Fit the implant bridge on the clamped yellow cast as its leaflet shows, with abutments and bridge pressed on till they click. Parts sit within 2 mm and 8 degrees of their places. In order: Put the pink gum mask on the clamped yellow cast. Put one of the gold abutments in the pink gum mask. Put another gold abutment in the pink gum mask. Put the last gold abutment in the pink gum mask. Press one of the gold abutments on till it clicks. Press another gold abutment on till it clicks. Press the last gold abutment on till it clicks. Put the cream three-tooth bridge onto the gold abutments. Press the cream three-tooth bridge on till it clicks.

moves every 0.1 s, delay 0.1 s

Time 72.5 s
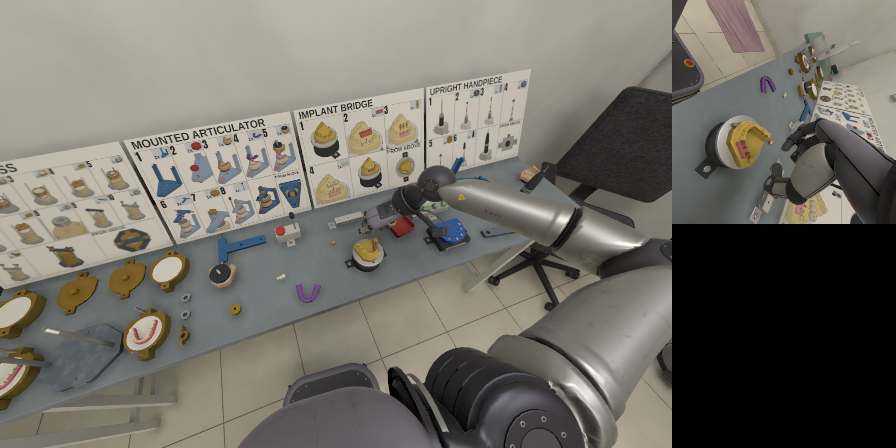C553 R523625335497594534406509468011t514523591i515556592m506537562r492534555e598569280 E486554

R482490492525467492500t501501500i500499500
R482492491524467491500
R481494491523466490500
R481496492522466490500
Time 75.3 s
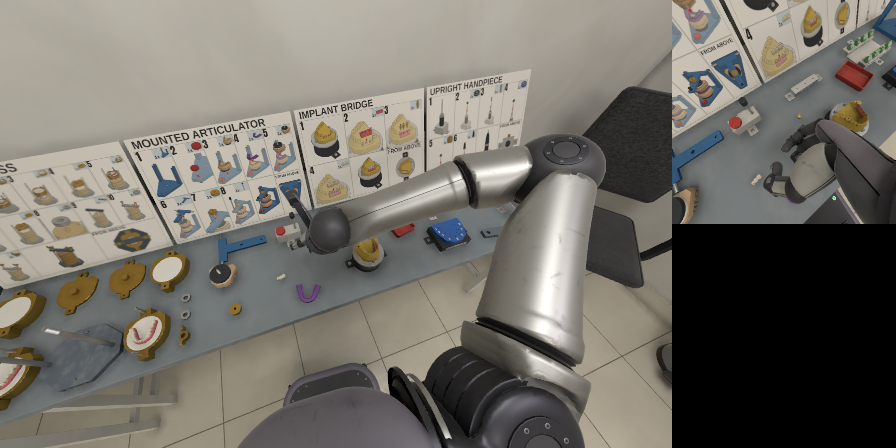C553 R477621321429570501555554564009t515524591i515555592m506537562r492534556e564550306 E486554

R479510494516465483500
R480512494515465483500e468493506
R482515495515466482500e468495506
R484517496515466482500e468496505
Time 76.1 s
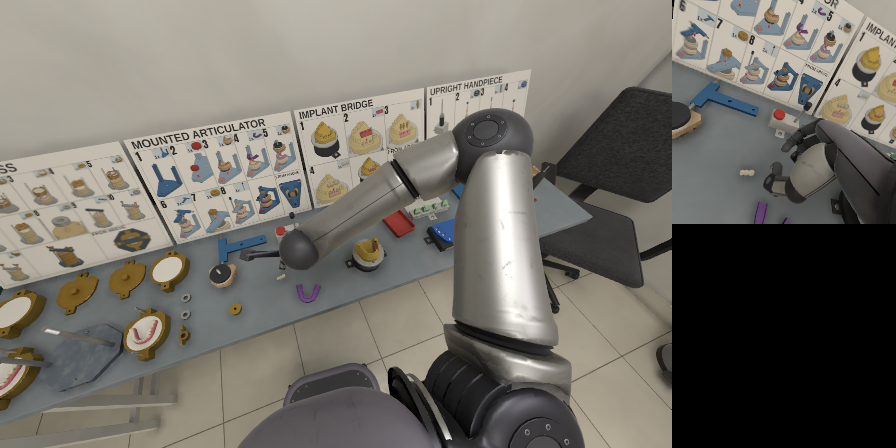C553 R467632318473596489493510599009t515524591i515555592m506537562r492534556e540545310 E486554

R494519497512471483500
R495518497511475485500
R497517498508482489500
R498517498505488492500
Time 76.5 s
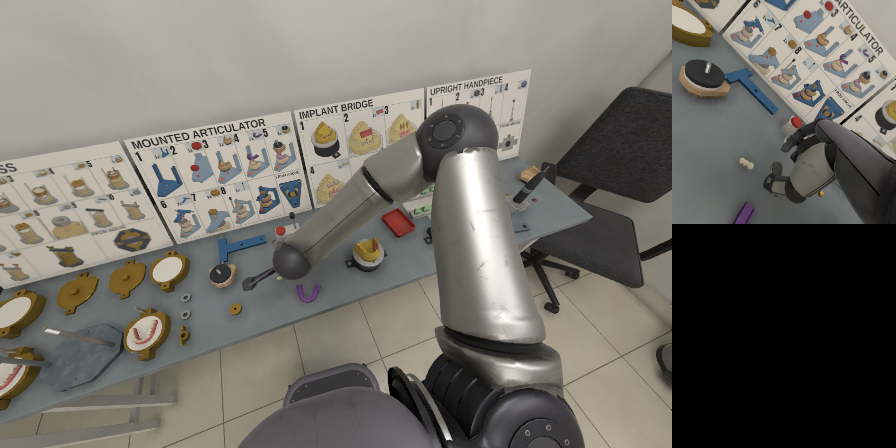C553 R466638317493600496465501594009t515524591i515555592m506537562r492534556e533544309 E486554

R499512499
R500506500501497498500
hold
R500500499
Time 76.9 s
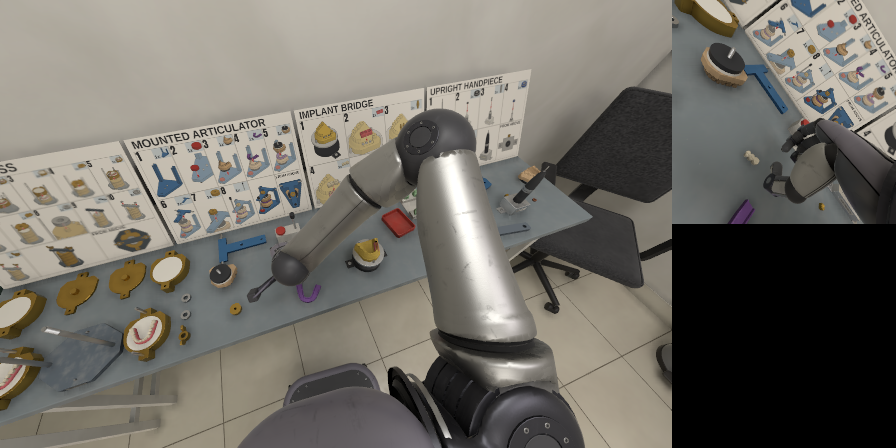C553 R466643317500600500455500589009t515524591i515555592m506537562r492534556e529545309 E486554

hold
hold
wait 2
R495509498
R491519497
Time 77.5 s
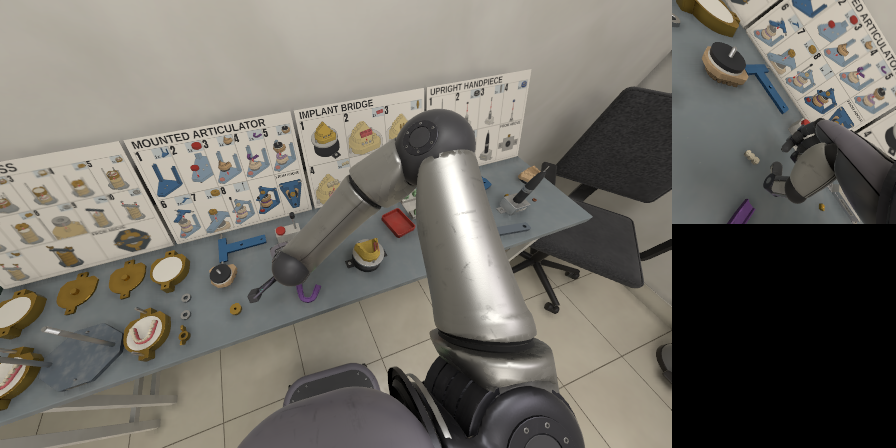C553 R466643317500600500455500589009t515524591i515555592m506537562r492534556e528545310 E486554

R490527497
R493528498e489526507
R497523498
R499517498
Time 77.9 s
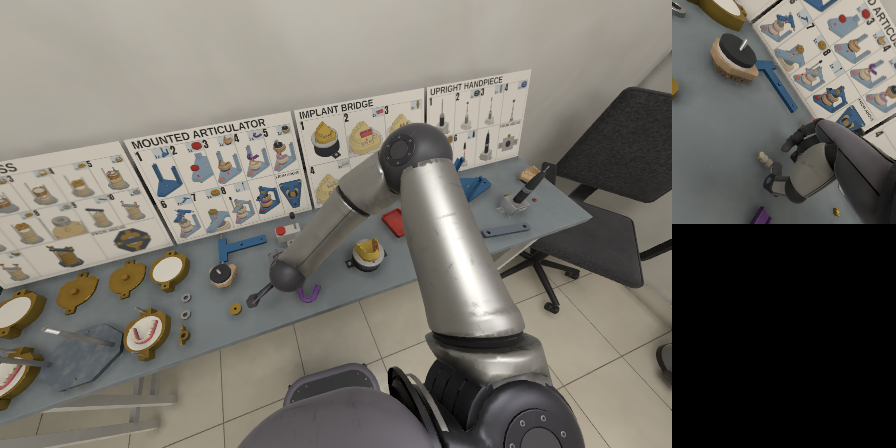C553 R463651317500600500455500589009t515524591i515555592m506537562r492534556e524554312 E486554

R500511499
R500508499
hold
R500502500
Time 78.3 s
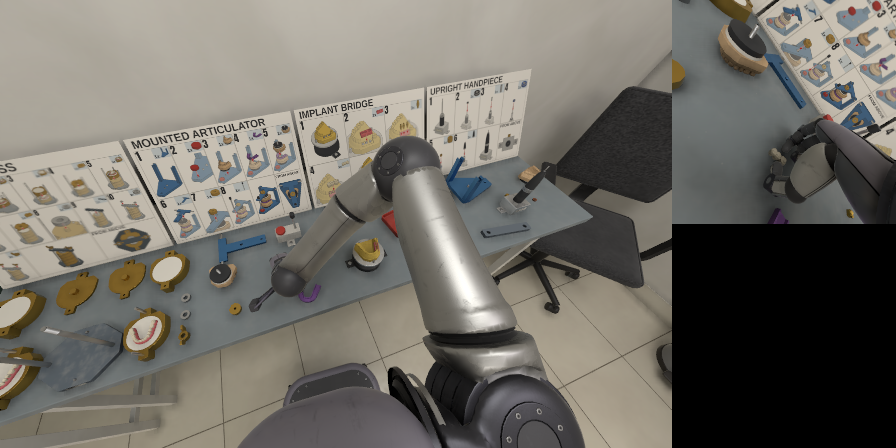C553 R463655316500600500455500589009t515524591i515555592m506537562r492534556e523556312 E486554

hold
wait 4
Rt500504500i501495500
hold
Ri500495500
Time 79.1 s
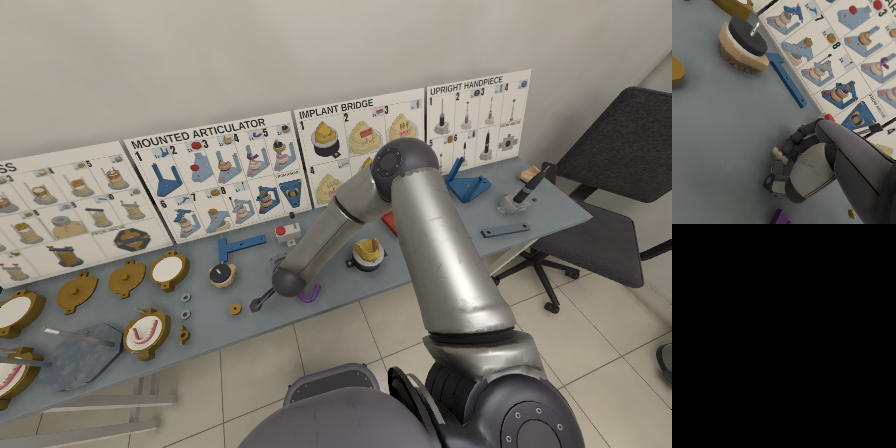C553 R463655317500600500455500589008t515525591i515554591m506537562r492534556e523556312 E486554

Rt500502500i500495501
Rt500502500
Rt500497500i501495500
Rt500500499i500499499r500500499
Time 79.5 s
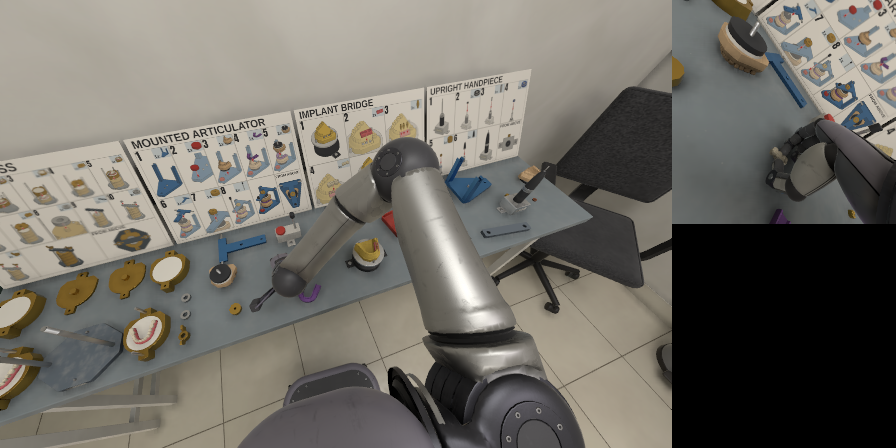C553 R463655317500600500455500589002t515528591i515547592m506537562r492534556e523556312 E486554

Rm500500499r500500498
Rt500503499i500499500m500500498
Ri500499500r500500498
Rm500500498
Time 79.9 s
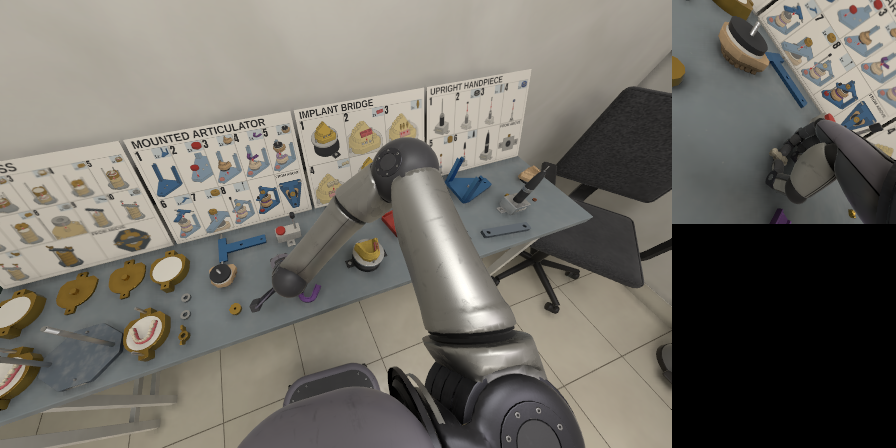C553 R463655317500600500455500589002t515527590i516546591m506537561r492534554e523556312 E486554

Rt500502499
hold
hold
R499496499
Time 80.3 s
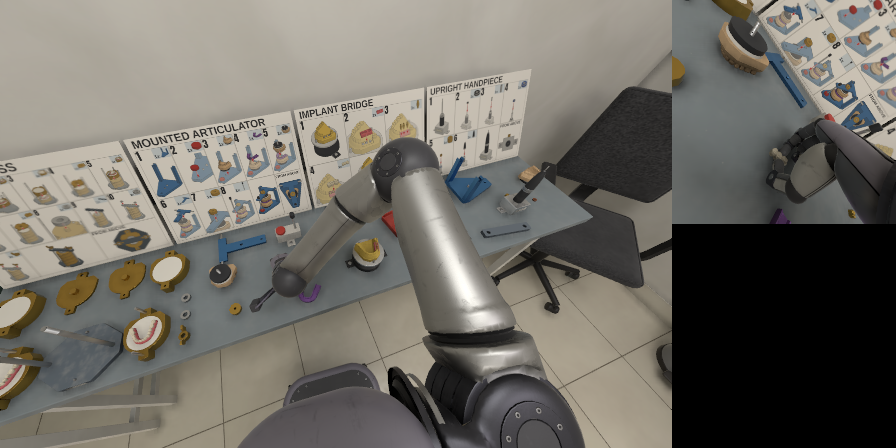C553 R463655317500600500455500589001t515528590i516546592m506537559r492534553e523556312 E486554

R499492499
R499487499
R500482499500499500500
R501472500500494500500
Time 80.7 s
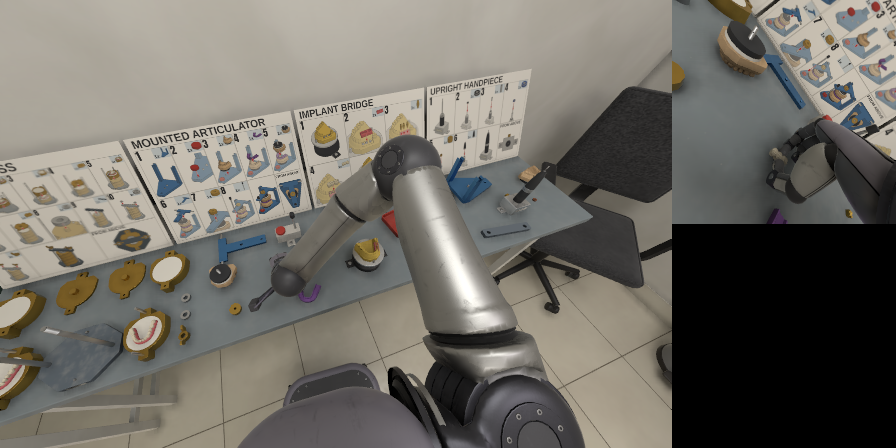C553 R463653316500600500455500589001t515528590i515546592m506537559r492534553e524554312 E486554

R502461501500489500500
R507449501500483500500
R513442503500479500500e541451479
R525444506500477500500
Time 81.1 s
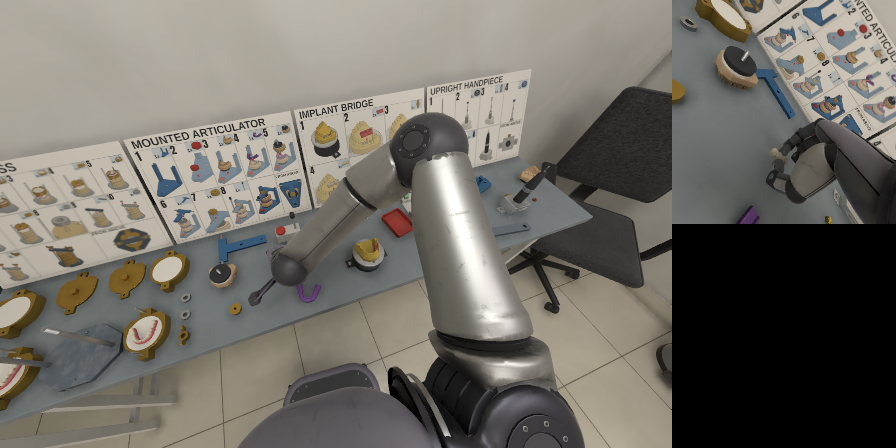C553 R464642317500600500446500584001t515528590i515546592m506537559r492534553e529545309 E486554

R537452510500477500500
R549468514500477500500
R556482516500477501500
R561493517500477500500
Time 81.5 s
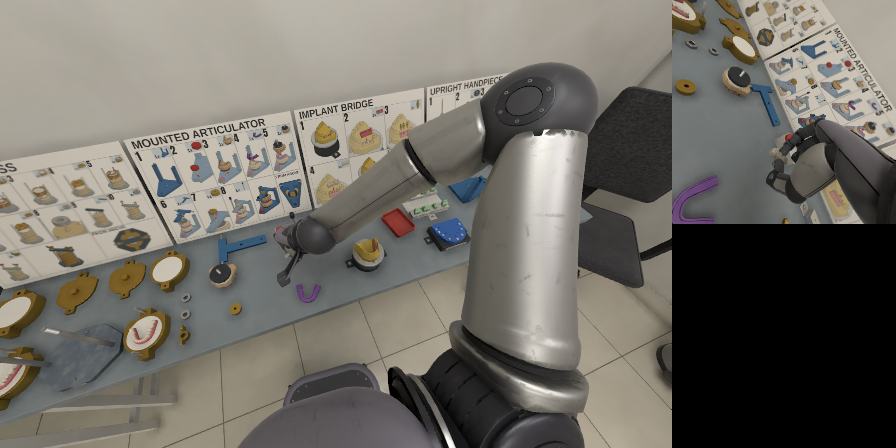C553 R475626320500600500426500567001t515528590i515546592m506537559r492534553e546530300 E486554

R562498517500476500500
R563499518500476500500
R563499518499477500500
R564499518500477499500e507493489
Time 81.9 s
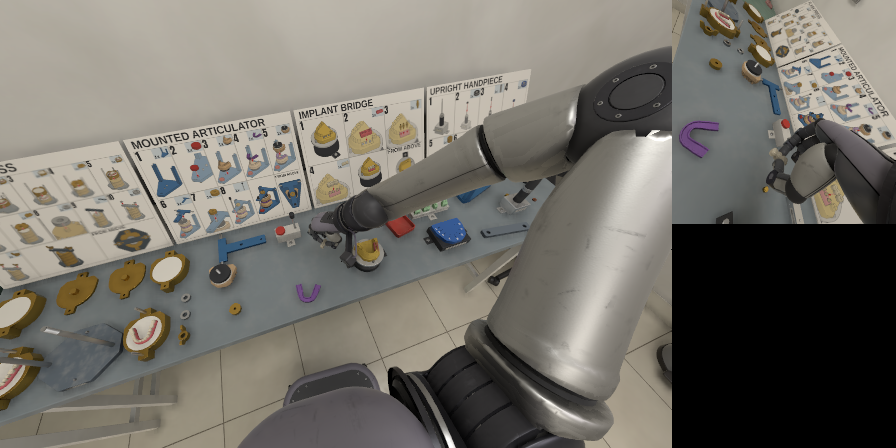C553 R498624327499600501409499541001t515528590i515547592m506537559r492534553e559524290 E486554

R563501517500477499500e506499495
R559505516500478499500
R551511514499480499500
R537516510499484499500
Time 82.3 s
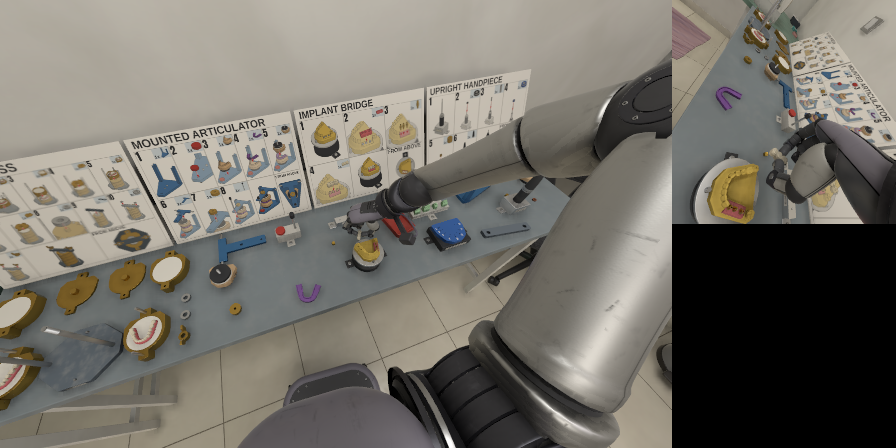C553 R518625333499600500401499517001t515528590i515547592m506537559r492534553e563525289 E486554

R523519506500489499500
R510515503500494499500
hold
hold
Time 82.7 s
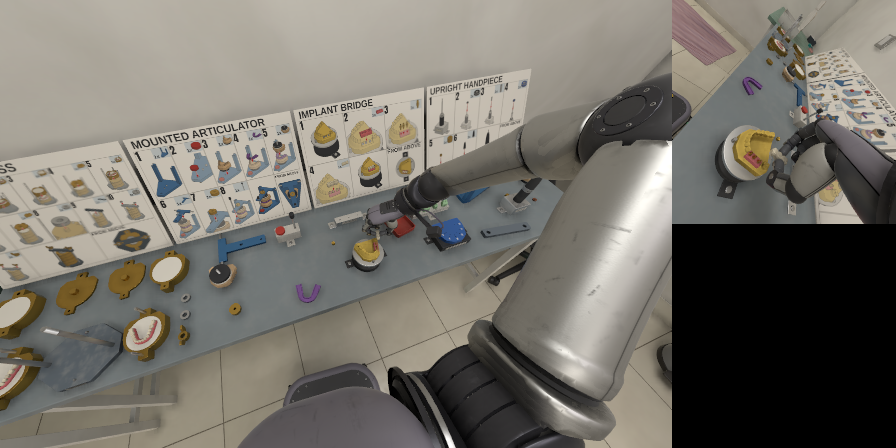C553 R526630335500600500400500504001t515528590i515547592m506537559r492534553e564529292 E486554

hold
hold
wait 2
R499502495502500500500
R498506492504500500500
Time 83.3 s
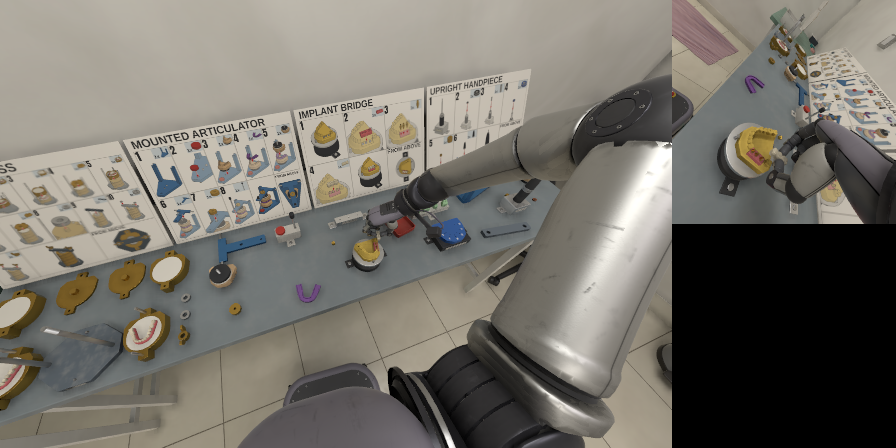C553 R526631335500600500400500504001t515528590i515547592m506537559r492534553e564530293 E486554

R498509491506500500500
R498511492506500500500
R499511495
R499510496
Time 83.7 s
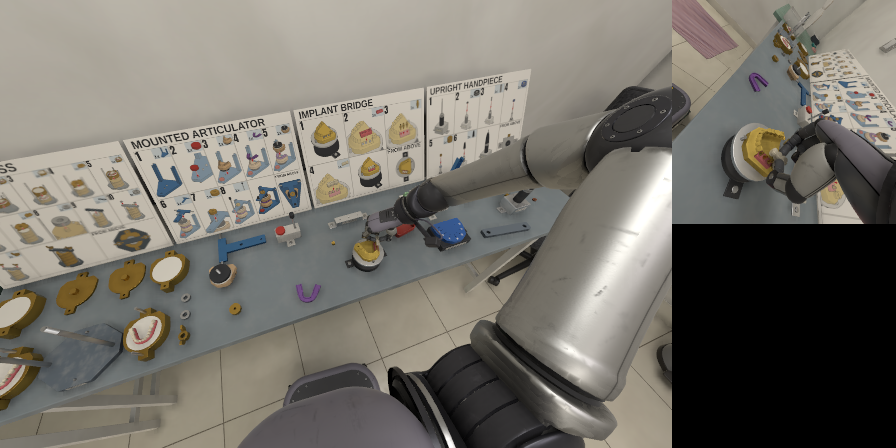C553 R526634333500600506400500504001t515528590i515547592m506537559r492534553e568531292 E486554

hold
R499503498
R500502499
R500502499498500500500
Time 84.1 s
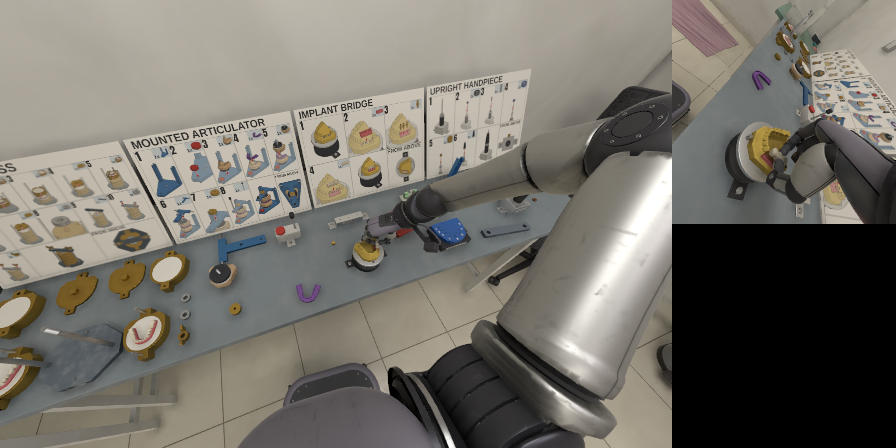C553 R526637332500600507400500504001t515528590i515547592m506537559r492534553e570533293 E486554

R500502500497500500500
R499502500495500500500
R499502500495500500500
R499502500
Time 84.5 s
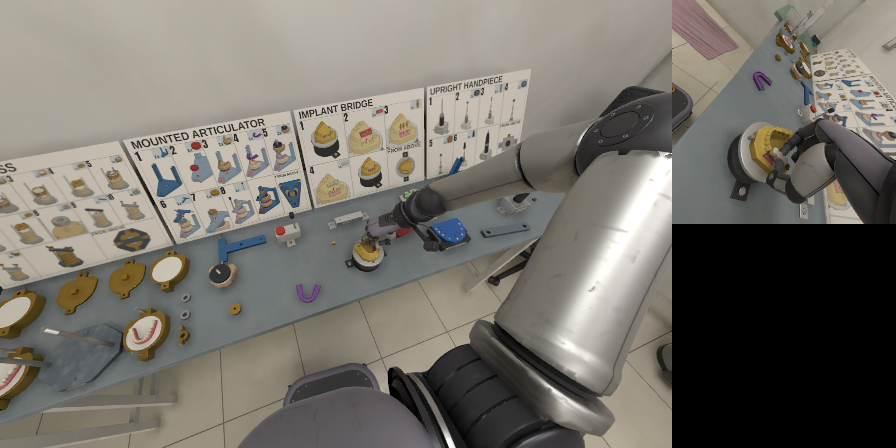C553 R526637332500600502400500504001t515528590i515547592m506537559r492534553e568534294 E486554

R499502500498500500500
hold
hold
hold
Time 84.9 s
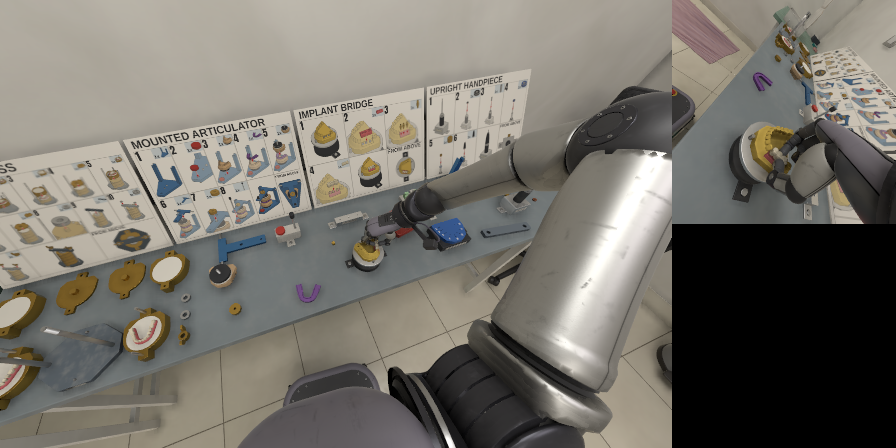C553 R526638332500600500400500504001t515528590i515547592m506537559r492534553e567534295 E486554

Rt500501500
Ri500499500
Rt500499500i500501500
Rt500498500i500502500
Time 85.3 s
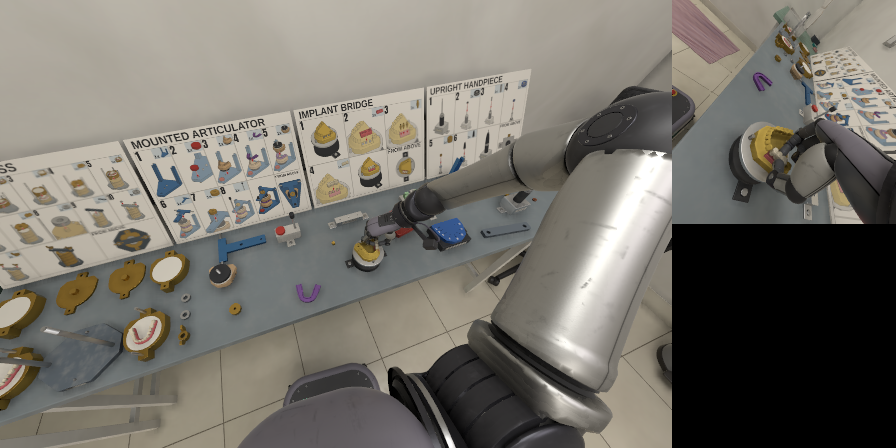C553 R526638332500600500400500504002t515528590i515547592m506537559r492534553e567534295 E486554

Rt500496500i500504499
Rt500496500i499504500
Rt500498500i499505500m500500501r500500501
Rt500501500m500500502r500500502
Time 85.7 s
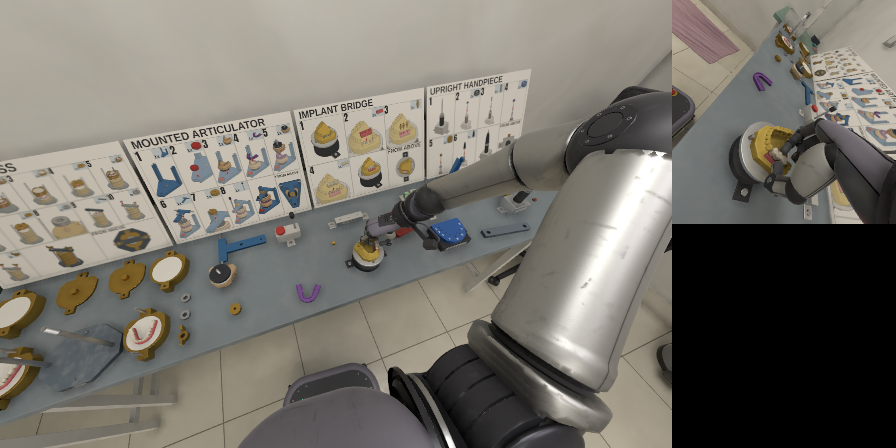C553 R526638332500600500400500504008t515524590i515552592m506537559r492534553e567534295 E486554

Rt500501500m500500502
Rm500500502
Rr500500501
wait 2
R500496499
R500492499
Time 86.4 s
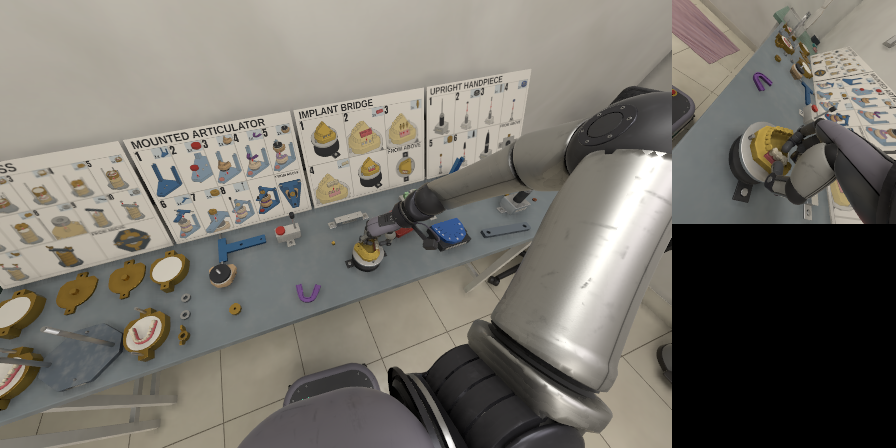C553 R526638332500600500400500504008t515525590i515554592m506537562r492534555e567534295 E486554

R499490499
R499490499
R499493499
hold
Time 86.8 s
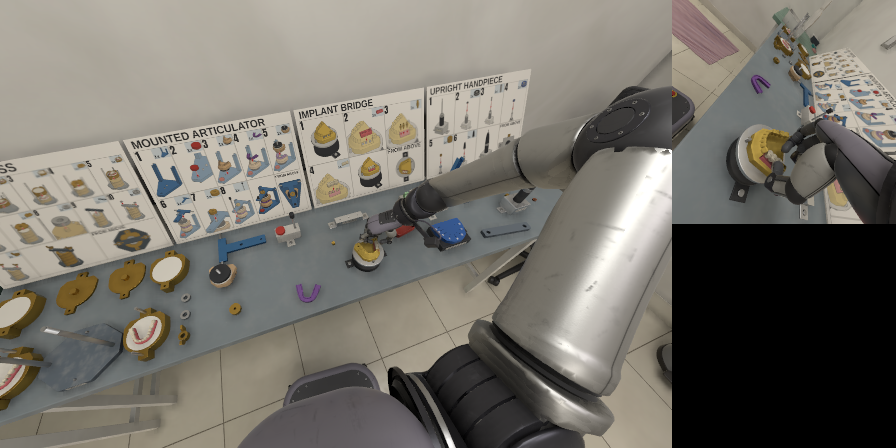C553 R526635332500600500400500504008t515525590i515554592m506537562r492534555e567532293 E486554

hold
hold
R500499498t500504500i501496500
R500499497i501495500
Rt500504500i501495500
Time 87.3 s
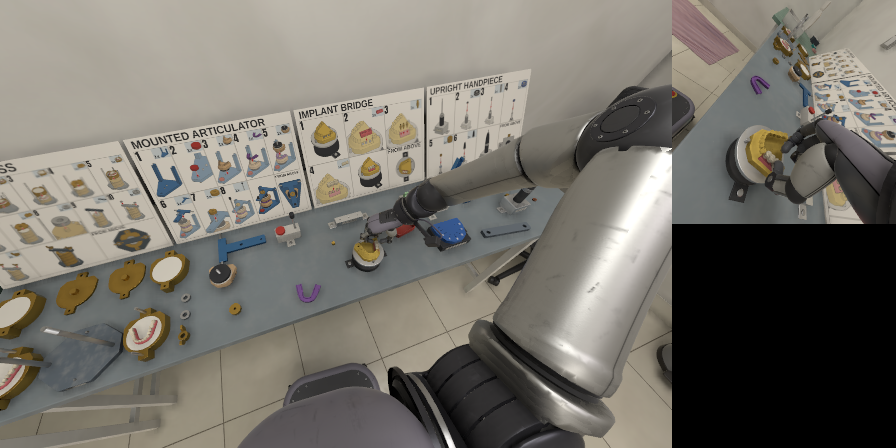C553 R526635332500600500400500504005t515527590i515552592m506537562r492534555e567532293 E486554

Ri500495500
Ri500495500
Rt500502501i500495500
R499502499t500503500i501496499
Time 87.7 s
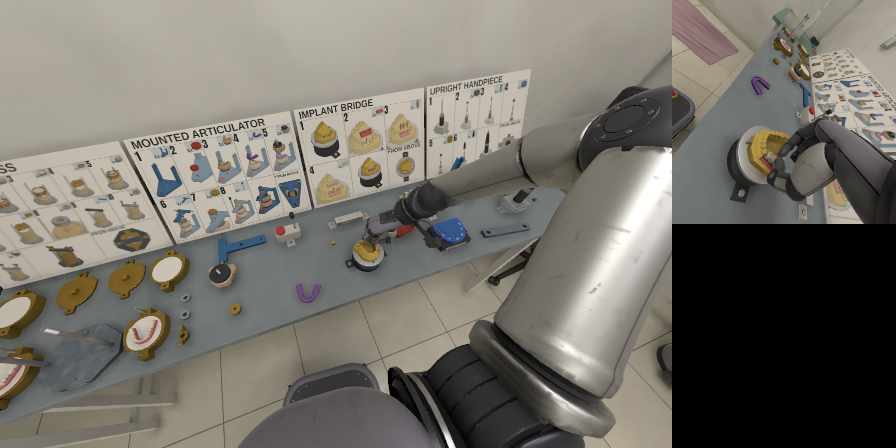C553 R526635331500600500400500504000t515530590i516545592m506537562r492534555e567532293 E486554

R499505499t500504500
R500507499t500504500
R500508500t500504500i500499500
R500508500t500500499
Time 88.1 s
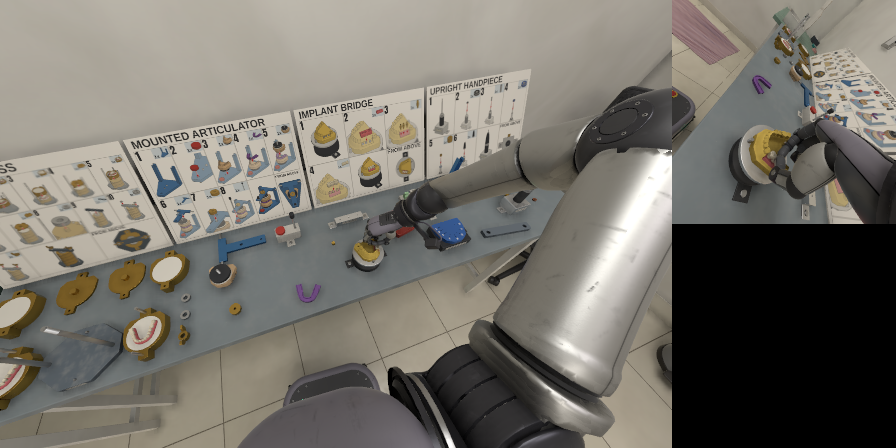C553 R526636331500600500400500504000t515534590i516543591m506537562r492534555e568533294 E486554

R499510500t501506496i501493496m499500499r500500499
R500509500t502513492i502487492m500500497r500500497
Rt503517489i503485489
Rt503517490m500500497
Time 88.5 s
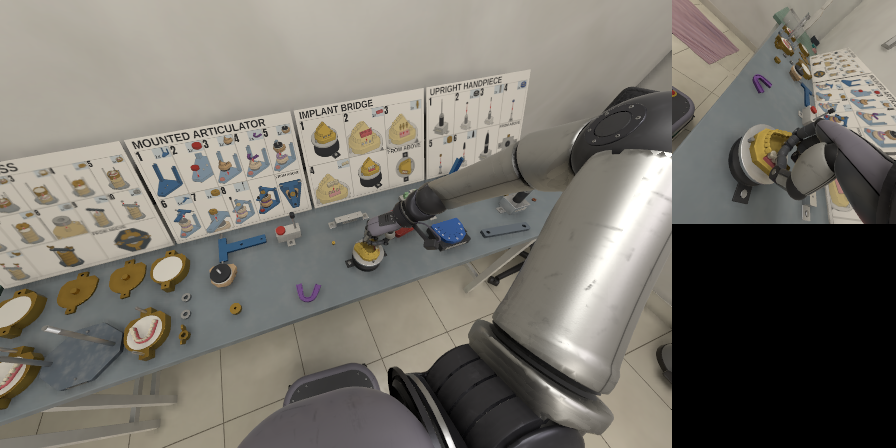C553 R526637332499600501400499504000t515534589i517542589m505537560r492534553e568534295 E486554

R501506499m500500497r500500498
R501499500r500500498e496497500
R501491501m500500497r500500498
R500486509r500500498
R499483517t503517489m500500498r500500498
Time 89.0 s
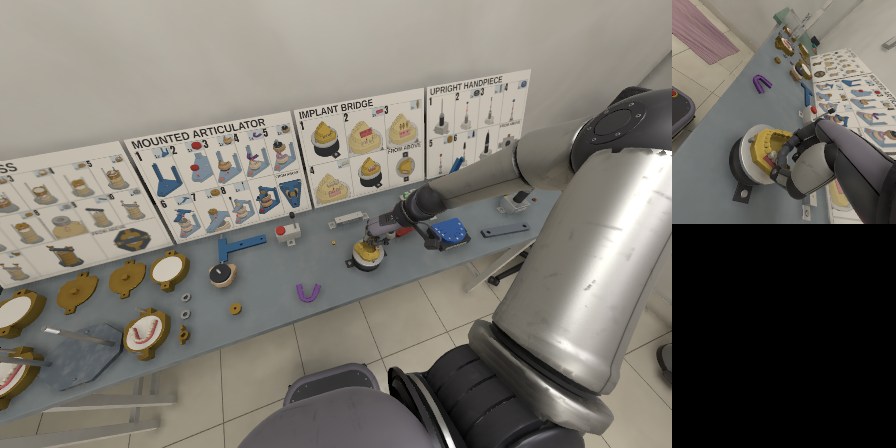C553 R526636331500600500400500504000t514534590i516542590m506537556r492534550e566532293 E486554

R498487516i503484488m500500498r500501498
Rr500501498
Rt504517488i504484487m500501498
Rt504518488r500501499
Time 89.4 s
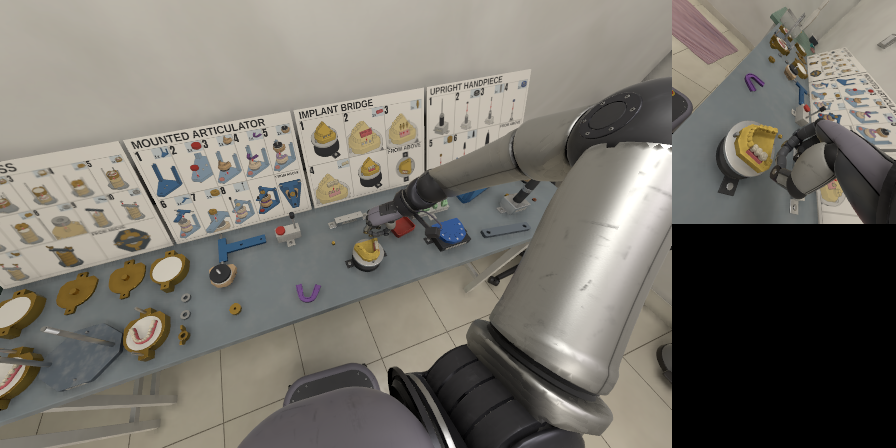C553 R526632336500600500400500504000t514534590i517541591m506537554r492535548e564531294 E486554

hold
Rt503516489i503486489m500500499r500501499
Rt502511493i502490493m500501498r500501498
Rt501506496i501495496
Rt501501499i501499499m500501498r500501498
Rt500500499i500500499m500499501r500500501
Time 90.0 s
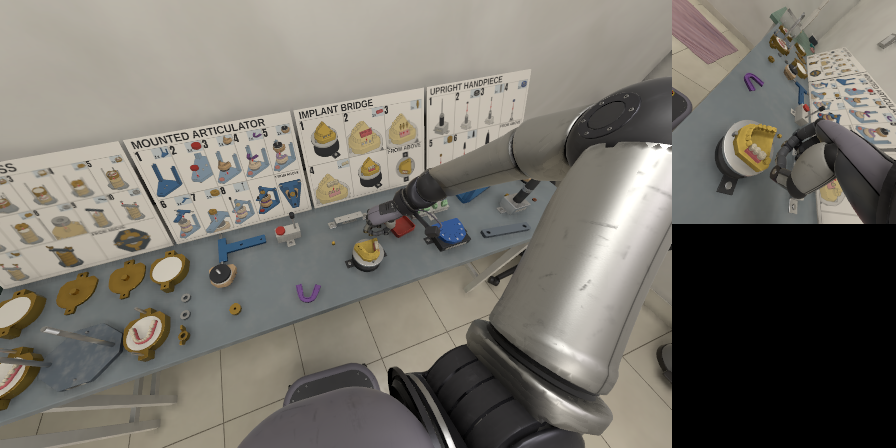C553 R526632336500600500400500504000t514534590i517542591m506539551r492536546e564531294 E486554

Rm500498504r500499503
Ri500500499m500498505r500499504
R500495499501500500500t500499500i500502500m500499504r500499503
R501486499503500500500t500492501i499510501m500500505r500499504
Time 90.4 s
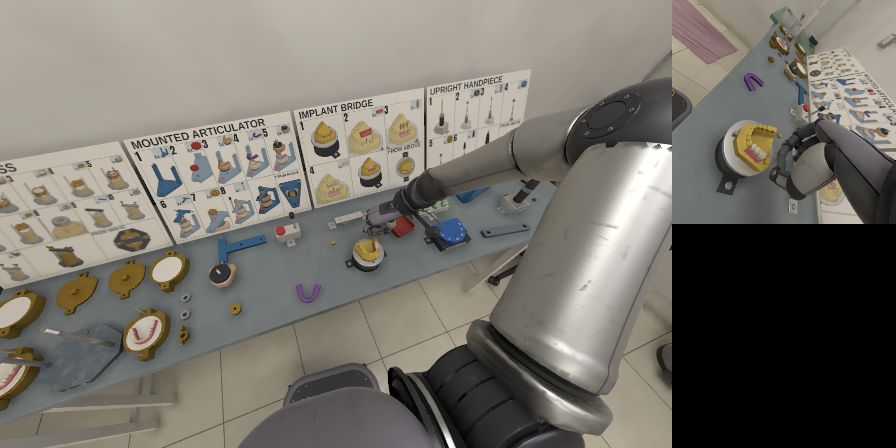C553 R526632336500600500400500504000t514533590i517543591m506537554r492536548e564531294 E486554

R504477500508500501500t499485501i498518501m500500505r500498506
R509471501514500501500t499484500i497519500m500500505r500499506
R513469501518500502500i498512500m500500504
R516469502520500502500t500494500
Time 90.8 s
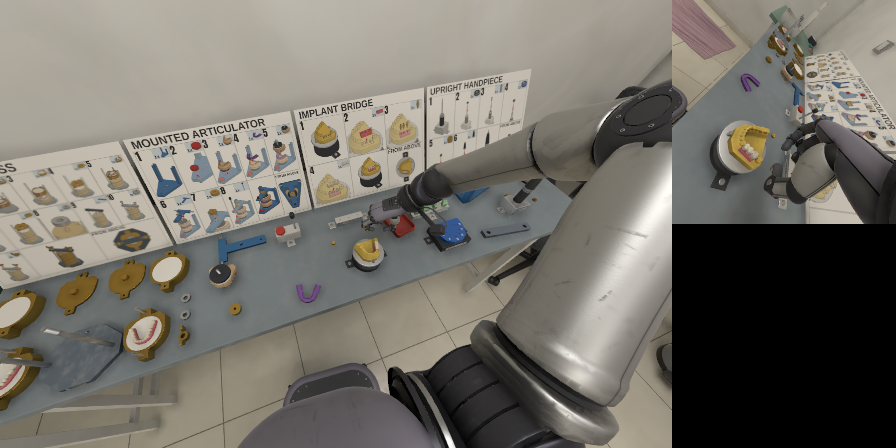C553 R528626337499600508400499504015t513520591i515559592m506537560r492534554e567527289 E486554

R517469502521500503500t500498500
R516469502521499503500e517489464
R516471502520499503500i499499500e491478473
R515472503519500502500e467468483
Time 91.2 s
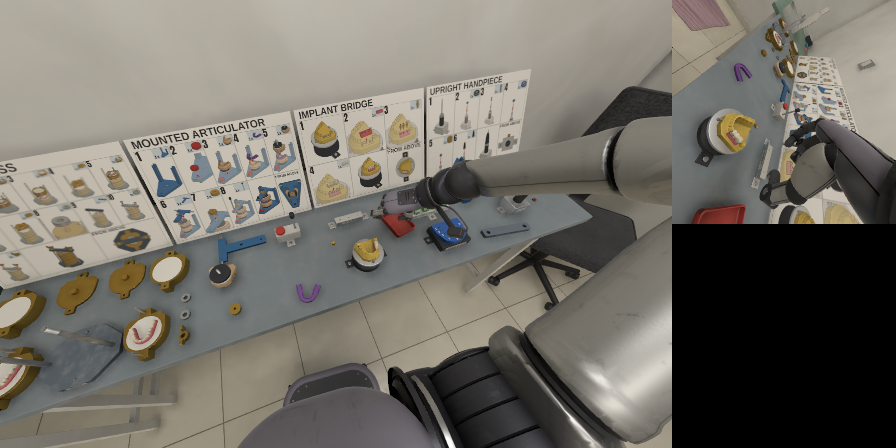C553 R533615339495594534400494502023t513515590i514564592m506537562r492534556e575523274 E486554

R512477504517501501500i500499500e464472490
R508484504e475483495
hold
hold
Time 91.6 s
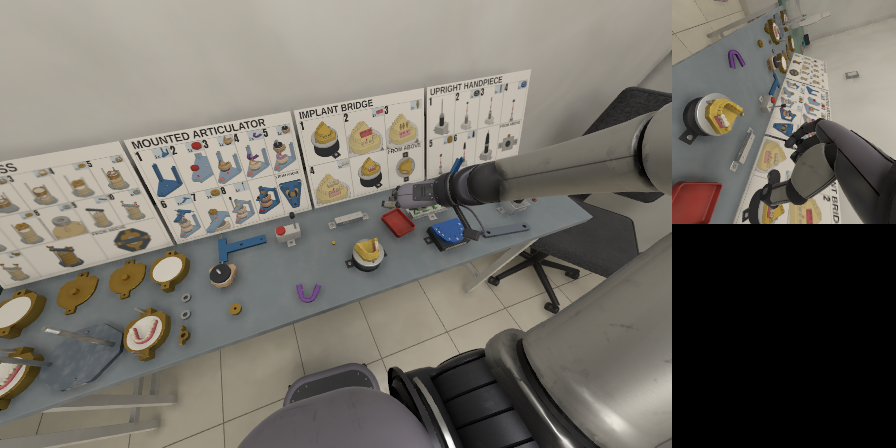C553 R538607340494587549400492502023t513515590i514563592m506537562r492534556e567515271 E486554

hold
hold
hold
hold
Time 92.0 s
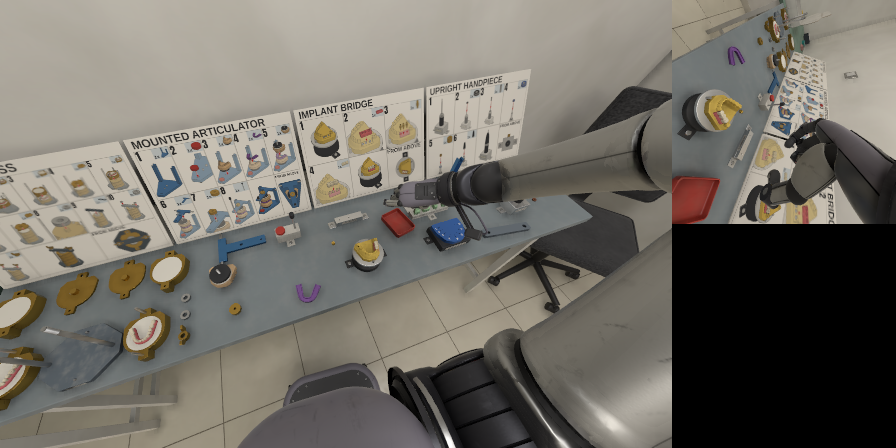C553 R538607340494587550400492502023t513515590i514563592m506537562r492534556e566515271 E486554

hold
hold
hold
hold
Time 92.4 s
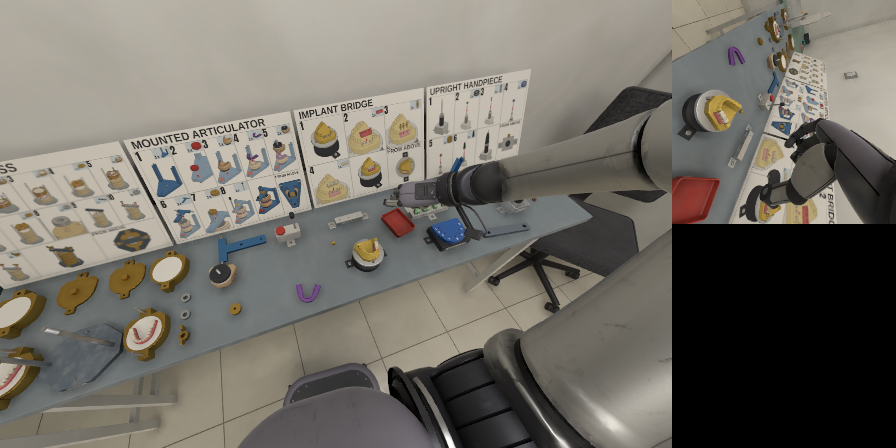C553 R538607340494587550400492502023t513515590i514563592m506537562r492534556e566515271 E486554

hold
hold
hold
hold
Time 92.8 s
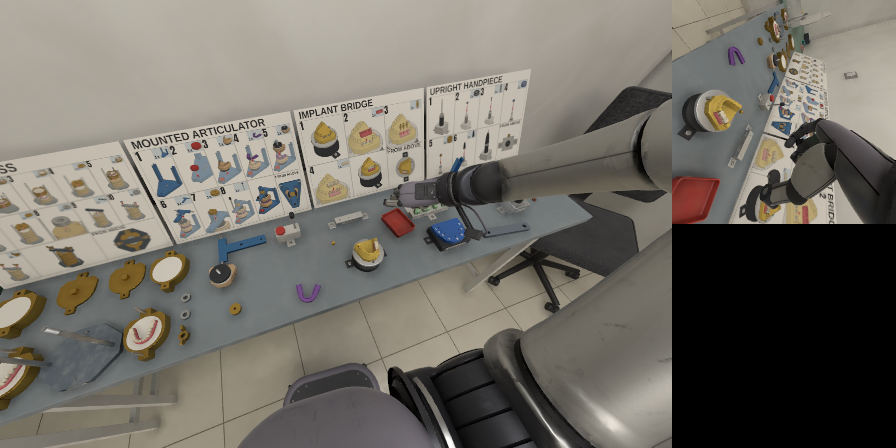C553 R538607340494587550400492502023t513515590i514563592m506537562r492534556e566515271 E486554

done
